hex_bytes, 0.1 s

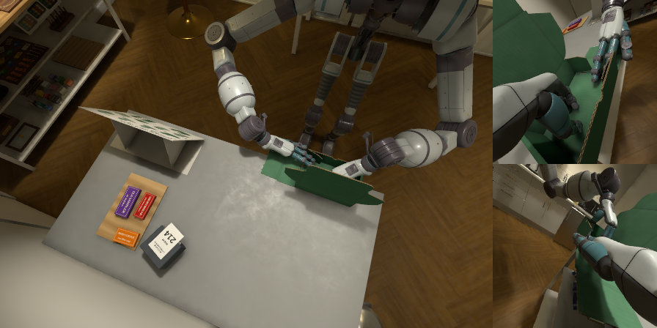R 142 1075 461, 24 96 -13, 85 -28 -44, 35, tips 72 128 92, 37 177 119, 6 189 125. L 333 1021 333, 0 100 1, 92 -1 39, 26, tips 21 -34 153, 30 -80 154, 5 -82 154. Base. Camera 1893, -4 93 38, 100 5 0

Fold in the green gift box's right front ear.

800800800800800800B48800800800800800800800800800800800800800800800C86800800800800800800800800800800800800
